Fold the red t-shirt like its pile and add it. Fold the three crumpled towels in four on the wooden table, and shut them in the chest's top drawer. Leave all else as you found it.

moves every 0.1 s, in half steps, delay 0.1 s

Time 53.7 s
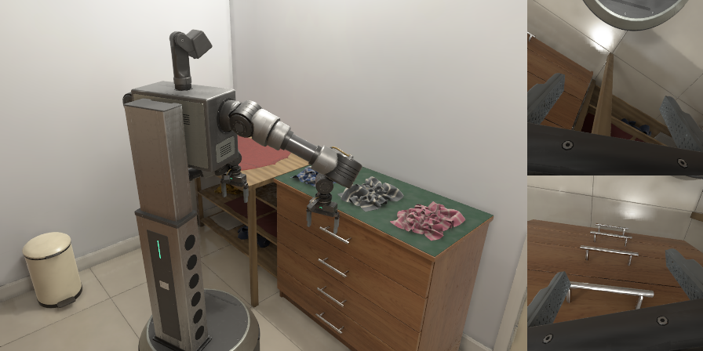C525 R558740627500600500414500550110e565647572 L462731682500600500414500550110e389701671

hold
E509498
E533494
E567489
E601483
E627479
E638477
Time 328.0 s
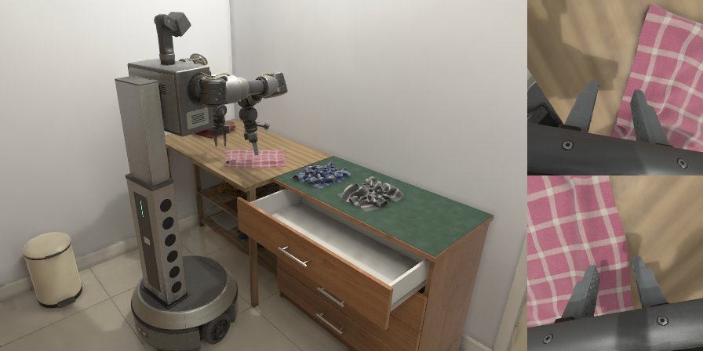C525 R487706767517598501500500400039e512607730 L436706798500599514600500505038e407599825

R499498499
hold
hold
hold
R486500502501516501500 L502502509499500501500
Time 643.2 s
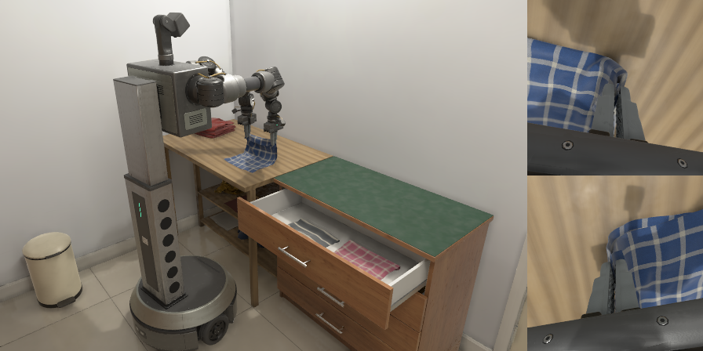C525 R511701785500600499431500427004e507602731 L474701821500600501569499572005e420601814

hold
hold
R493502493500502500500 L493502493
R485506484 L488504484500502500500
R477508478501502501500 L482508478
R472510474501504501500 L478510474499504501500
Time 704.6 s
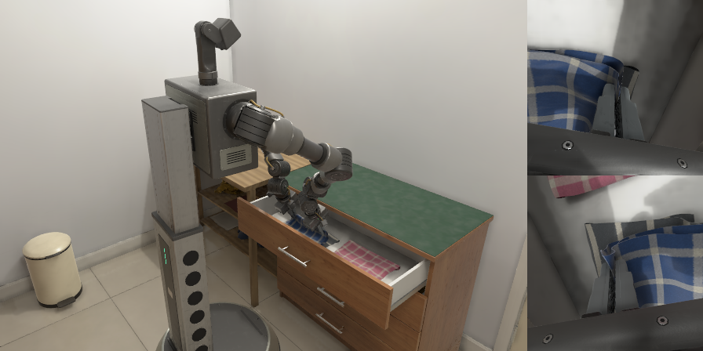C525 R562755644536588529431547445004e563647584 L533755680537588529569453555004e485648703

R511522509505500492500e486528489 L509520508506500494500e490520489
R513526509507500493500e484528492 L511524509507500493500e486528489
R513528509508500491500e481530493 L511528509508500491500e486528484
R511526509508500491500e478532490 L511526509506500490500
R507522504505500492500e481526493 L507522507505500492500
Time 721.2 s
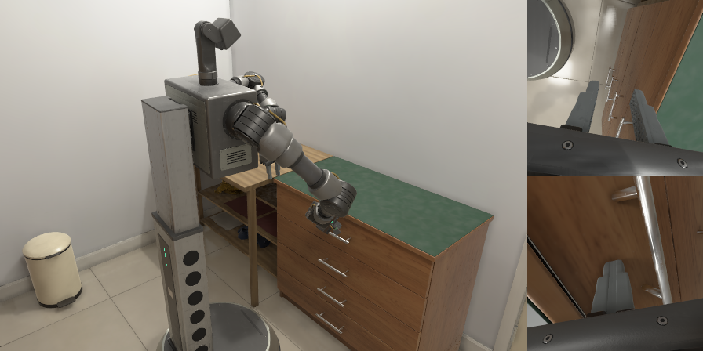C525 R580746643555563555444576469000e559664554 L508701679509599507578489562037e485606725

R489494491501502498510
R472490477501502498511
R452486460499500502500
R447478449498500503520e509492463
R447474442497500508500e516484453
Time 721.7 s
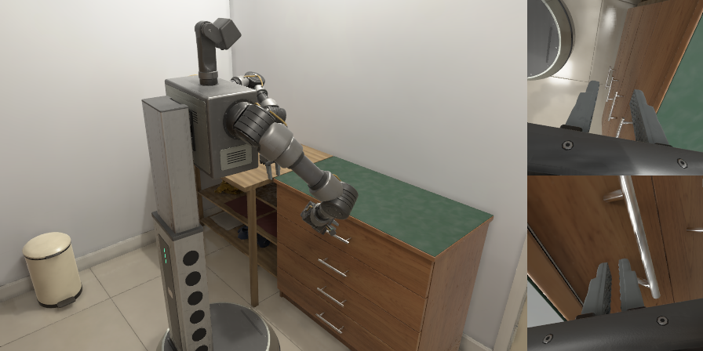C525 R573744638555563555443576469018e559664550 L508702679508599507578489562037e485606725

R454470442495498511521e520478446
R457466444495496516500e521472442
R457462441495496516520e520468439
R456456443495498516500
R459454445495498516511
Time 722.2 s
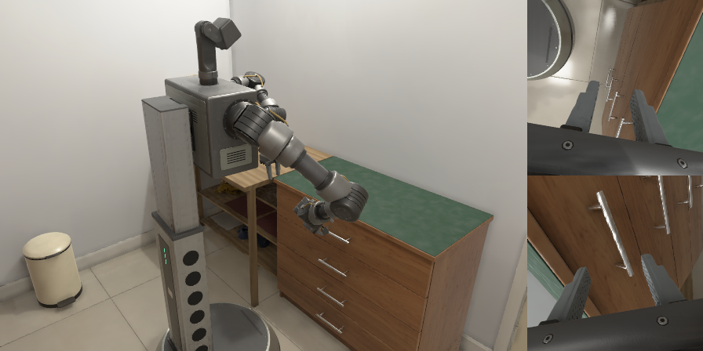C525 R561735623546571553436568465062e564658536 L509702679508599507578489562037e485606725

R469458459496498514500
R480470473496498509500
R490484486
hold
hold
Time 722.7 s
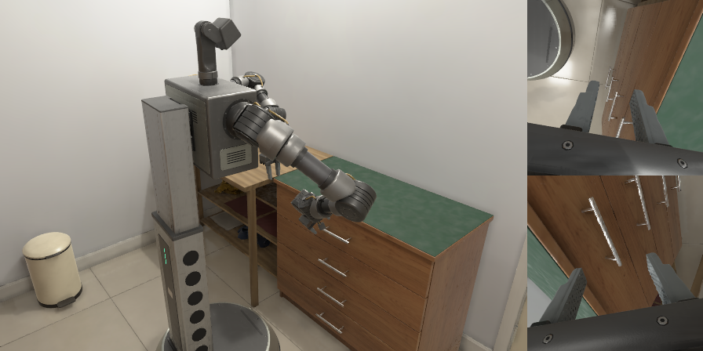C525 R555727615539577551431561462070e566652525 L508702679509599507578489562037e485606725

hold
hold
hold
hold
hold
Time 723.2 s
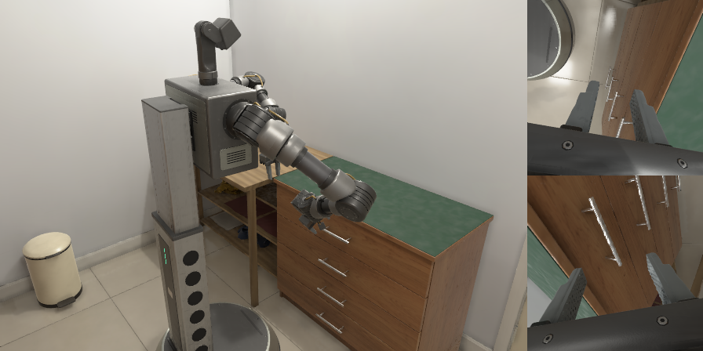C525 R555727615539576551431561462070e566652525 L508702679509599507578489562037e485606725

hold
hold
hold
hold
hold
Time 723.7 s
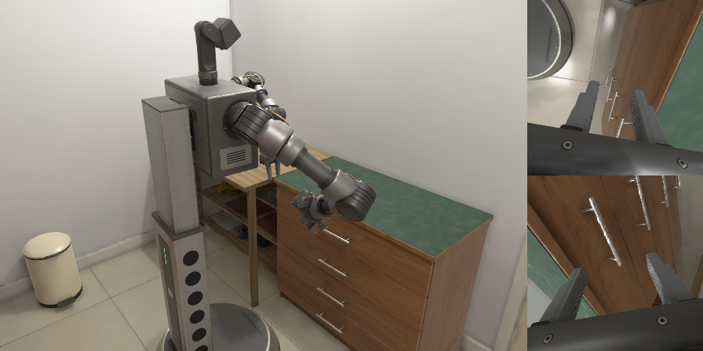C525 R555727615539576551431561462070e566652525 L508702679509599507578489562037e485606725

done
